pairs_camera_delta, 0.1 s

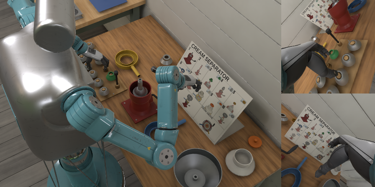R 180 0 1308, 1 60 80, 86 -41 30, 96, tips 15 -12 123, 21 106 124, 4 106 125. L -229 -137 1684, 3 60 80, -100 3 2, 64, tips 15 -7 124, 21 -87 126, 4 -86 126. Base. Camera 1333, -1 -61 -80

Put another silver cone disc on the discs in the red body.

R: position x=+0 y=+0 z=+0 rotation rx=-0.1 ry=+0.0 rz=+0.0 | L: position x=-30 y=+13 z=+26 rotation rx=+0.0 ry=+0.4 rz=+1.0 grip=+1 thumb thumb_x=+0 thumb_y=+0 thumb_z=+0 index index_x=+0 index_y=+0 index_z=+0 middle middle_x=+0 middle_y=+0 middle_z=+0
